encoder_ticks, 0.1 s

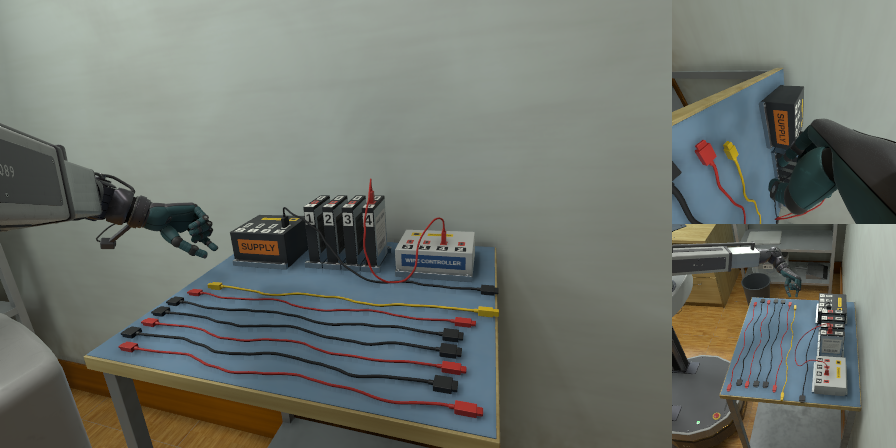R joints -37 75 133 -61 -75 37, 635 216 98, 0 -75 -66, 100 0 1, 6, tips 15 30 122, 15 65 123, 6 36 87, -8 31 78, -18 32 70. Torso joints 700. Base. Camera 1 -329 386, 88 35 -31, 34 -94 -9
1628,2900,133,1357,1192,2468,6,15,30,122,15,65,123,6,36,87,-8,31,78,-18,32,70,700,0,0,2048

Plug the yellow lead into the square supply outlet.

1608,2865,167,1335,1174,2491,6,15,30,122,15,65,123,7,36,87,-8,31,78,-18,32,70,700,0,0,2048
